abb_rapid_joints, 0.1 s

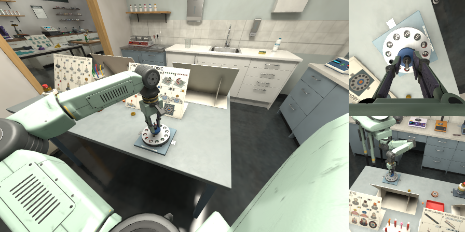R joints -33 109 77 112 68 94 92, 612 -197 91, 0 0 -100, -10 99 0, 29. Torso joints 613. Base. Head -34 40. Camera 226 -48 492, 63 -43 -64, -56 -83 0
MoveAbsJ [-32.6,108.7,77.0,111.6,67.9,94.5,92.0], vmax, fine, tool0;
g_MoveTo 29.2;
Set_torso [613.2];
Set_base [0.0,0.0,0.0];
Set_head [-34.4,40.1];

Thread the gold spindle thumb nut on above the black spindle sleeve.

MoveAbsJ [-32.6,108.8,76.8,111.4,67.7,94.7,92.1], vmax, fine, tool0;
Set_base [-0.2,-0.1,0.0];
